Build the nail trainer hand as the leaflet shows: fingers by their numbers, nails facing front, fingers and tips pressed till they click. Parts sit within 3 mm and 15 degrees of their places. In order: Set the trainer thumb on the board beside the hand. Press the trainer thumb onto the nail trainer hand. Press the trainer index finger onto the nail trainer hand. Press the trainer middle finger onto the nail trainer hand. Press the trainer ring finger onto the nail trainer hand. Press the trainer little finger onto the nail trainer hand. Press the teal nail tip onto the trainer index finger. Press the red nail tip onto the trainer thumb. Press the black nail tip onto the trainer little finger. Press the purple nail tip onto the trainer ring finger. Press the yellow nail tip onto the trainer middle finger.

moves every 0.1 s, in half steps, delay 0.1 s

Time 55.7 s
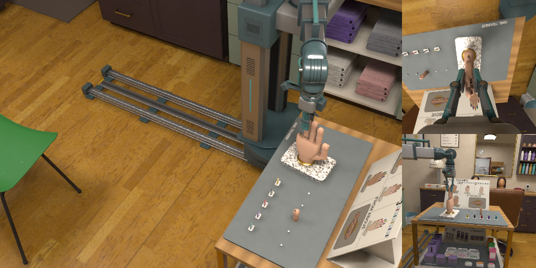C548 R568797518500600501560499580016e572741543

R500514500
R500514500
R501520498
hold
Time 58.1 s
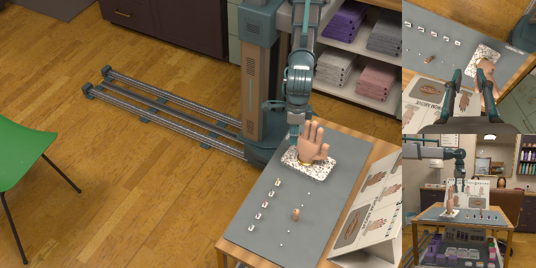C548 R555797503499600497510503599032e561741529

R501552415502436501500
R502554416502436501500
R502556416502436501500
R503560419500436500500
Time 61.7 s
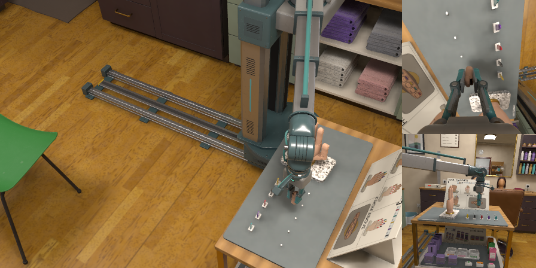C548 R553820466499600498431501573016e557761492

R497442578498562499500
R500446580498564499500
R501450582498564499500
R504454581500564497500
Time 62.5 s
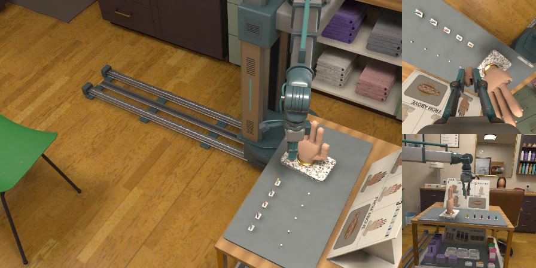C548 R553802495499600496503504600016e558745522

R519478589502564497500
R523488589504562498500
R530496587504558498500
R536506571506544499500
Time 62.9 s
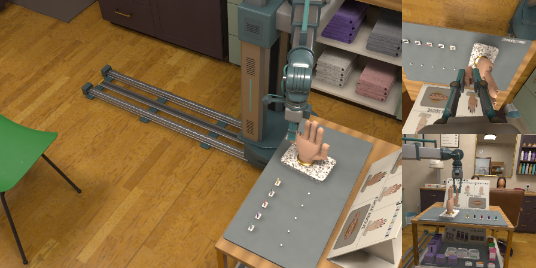C548 R556797511499600497541503591016e561742537

R538514551506530499500
R532518527
R524516512
hold
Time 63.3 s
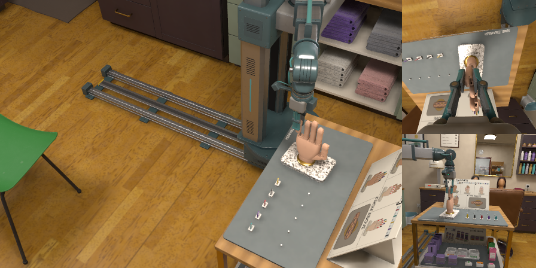C548 R562799521499600500560501580016e567743546

R506504499
hold
hold
hold
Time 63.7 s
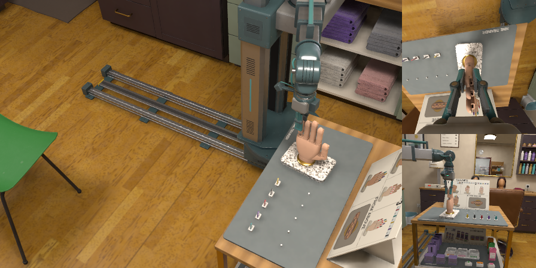C548 R564800521500600500560500580016e568744546

hold
R499502502
R499504502500502500500
R499510502
R497512500
R497514500
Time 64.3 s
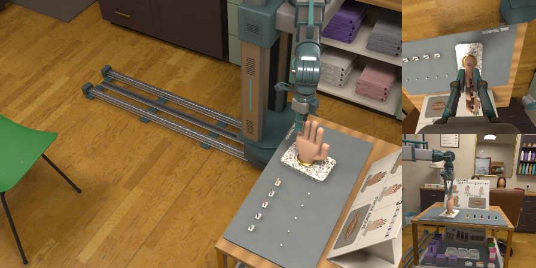C548 R564801522500600500560500580016e568745546

R500512500
R500514500
R500514500
R500514500
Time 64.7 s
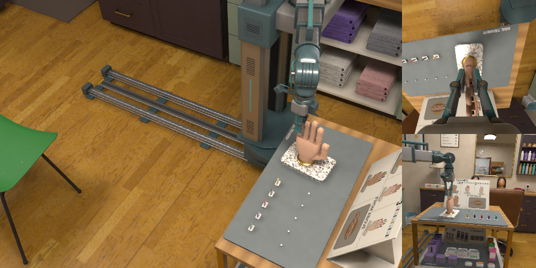C548 R564804522500600500560500580016e568747546

R500514500
R500516500
R500518500
hold
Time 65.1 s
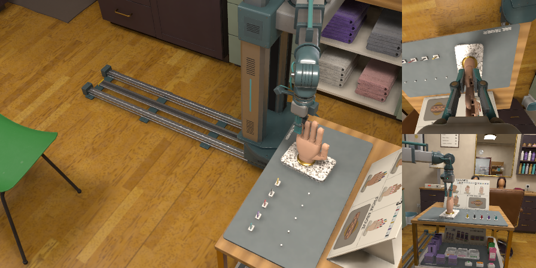C548 R564805522500600500560500580016e568748546

hold
R498508499
R500502500503500500513
R500500500
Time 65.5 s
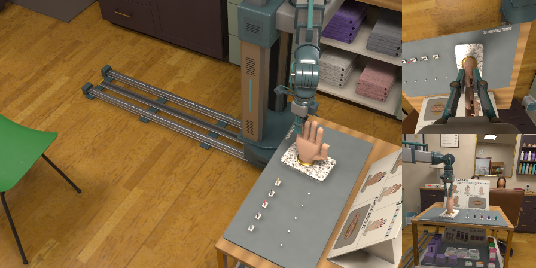C548 R564805522500600499560501580016e568748547

hold
R500498500500500500500
R499498502
R491492506
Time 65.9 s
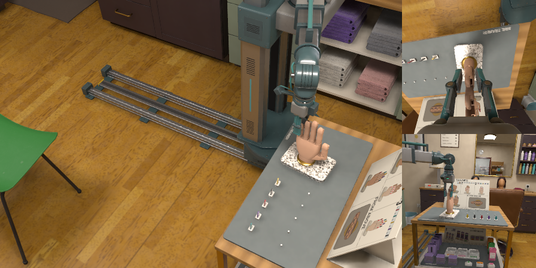C548 R564805522500600500561500580029e568748546

R481484513
R469474520
R462472520497496500488
R452478496493484503500
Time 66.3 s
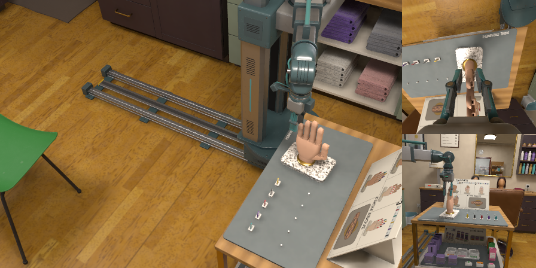C548 R560802524500600500560500580029e565746548

R444488465491470506500
R440504436489456509500
R442516418490448510500
R445526411489442512500
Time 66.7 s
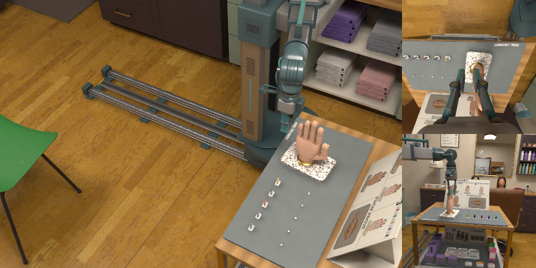C548 R550800518497600494544507590017e559744547

R449530408491440513500
R452534408492440514500
R454536409494440515500
R457540409494440515500
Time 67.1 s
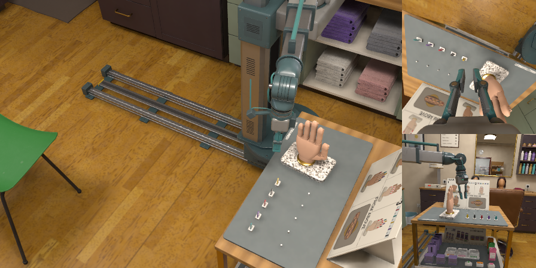C548 R541806501493599487508513599017e552748534

R457540409496440517500
R458544410496440517500
R458544410496440519500
R460546411496440519500
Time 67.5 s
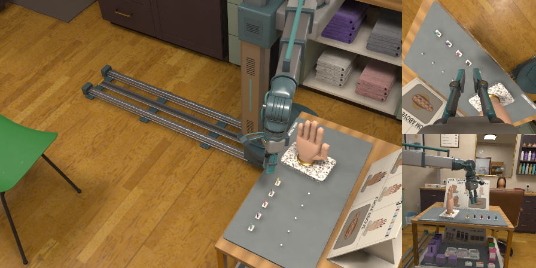C548 R534813485489598482470515594017e547755521

R463548410496442519500
R463552410499442519500
R462554412501442520500
R463556413500442522500
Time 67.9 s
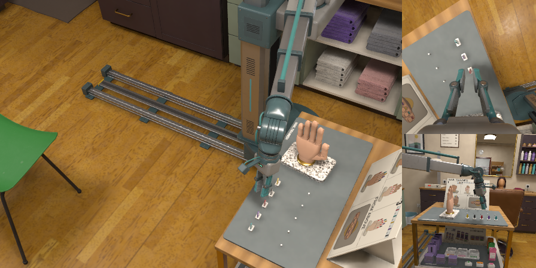C548 R527822469486596476437510577017e542764508

R464558416500446522500
R469556429500458517500
R475552446500474510500
R482538466499488504500
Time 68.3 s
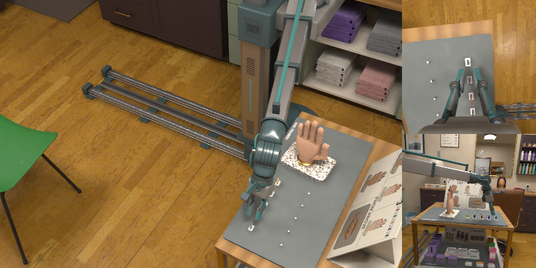C548 R521832455482594471416501554017e538774496

R491526481
R496514492500498500500
hold
hold
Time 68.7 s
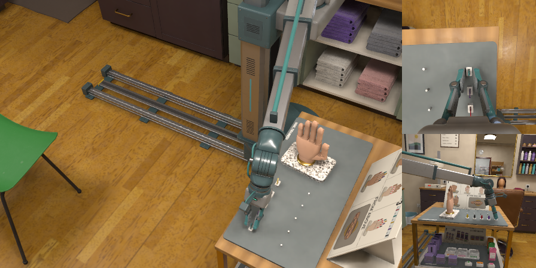C548 R519837451483594471414500551017e536779492

hold
R500500500500500500483
hold
hold
hold
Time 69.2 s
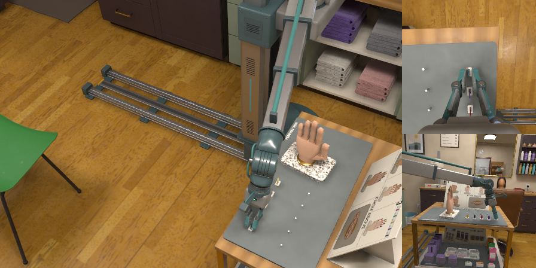C548 R519837451483594471414500551007e536779492

hold
hold
R500492500
R500478500
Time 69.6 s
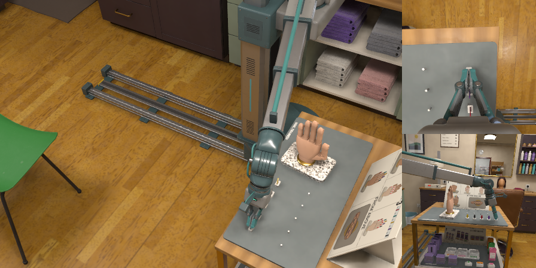C548 R519837451483594471414500551001e536779492

R504460505500504500500
R512446511498508499500
R526434523498518496500
R539424535501532491500
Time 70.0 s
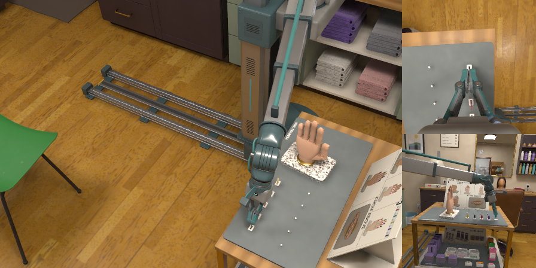C548 R520830452482594471416501554001e537774492

R551420546504546488500
R557424552506556487500
R559428556506558487500
R560432557507560490500
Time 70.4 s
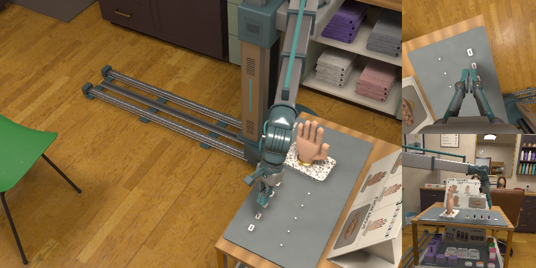C548 R529816461481596478434505575001e544761497

R561436560506560492500
R562440561507560493500
R567444561506560495500
R566446563507560497500
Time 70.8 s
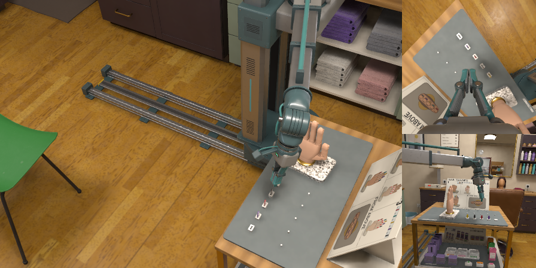C548 R540804471480597488466504594001e555750502

R569448565507560500500
R571450567507560500500
R572450568508560503500
R571454569507558505500
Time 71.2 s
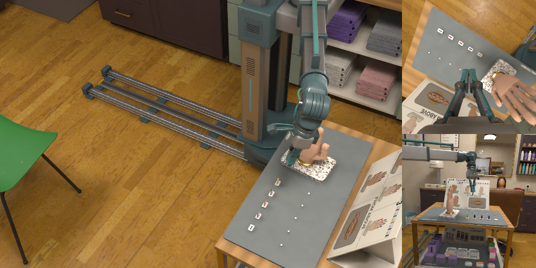C548 R552795483478598500502501600001e566741507

R574456572505556506500
R576460573506556509500
R578462574506554512500
R578464577505554513500
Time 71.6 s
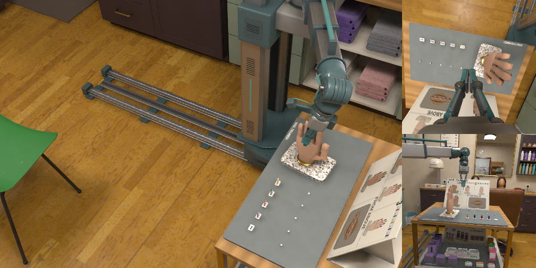C548 R565787496476596511537499593001e579735514

R572476572504544512500
R560492561504532508500
R541506543504518505500
R525512527
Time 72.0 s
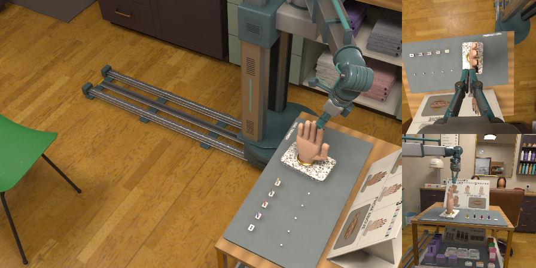C548 R577783508473594519559500581001e592732521

R513510516
hold
hold
hold
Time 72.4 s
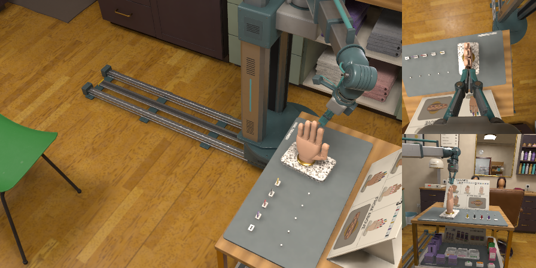C548 R580785511472594521560500580001e594734524

R500502500
hold
R499506502
R499510502
R500512500
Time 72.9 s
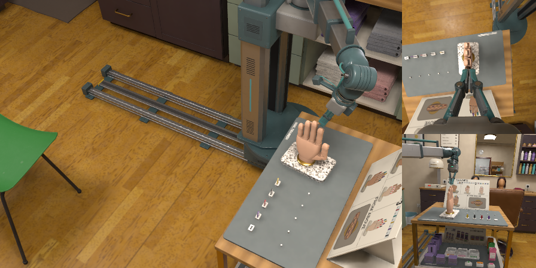C548 R580786511473594521560500580001e594734524

R500514500
R500514500
R500514500
R500512500
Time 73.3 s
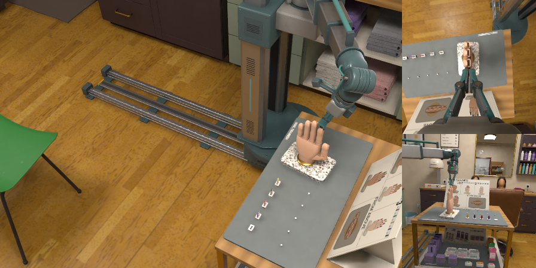C548 R580788511472594521560500580001e594736524

R500514500
R500516500
R498520499
R498518499
